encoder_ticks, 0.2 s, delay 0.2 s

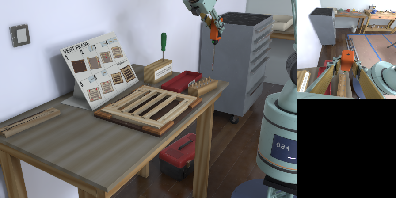R joints 71 9 123 -38 80 141, -35 -438 322, -70 16 -70, 24 97 -1, 41. Torso joints 23. Camera 1458 133 627, -77 -50 -40, -54 84 -1
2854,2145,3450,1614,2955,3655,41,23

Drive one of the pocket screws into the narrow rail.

2856,2162,3474,1620,2934,3677,32,23
